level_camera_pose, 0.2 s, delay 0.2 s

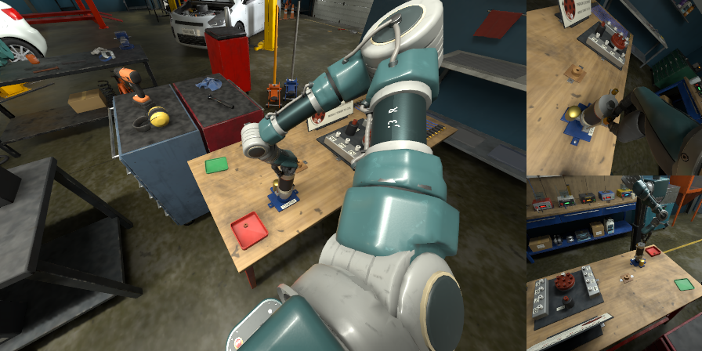R 66 492 422, 0 100 0, 91 0 41, 0, tips 12 39 123, 17 53 125, 6 45 62, -10 43 56, -22 42 51. Base. Head -38 50. Camera 1550, 0 77 64, 100 0 0
R517623356500600500591500541000t500500500i500500500m500500500r500500500l500500500 B500500500 E500500

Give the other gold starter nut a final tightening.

R516623356499600500596501528000t511523490i505475487 B500500501 E501500
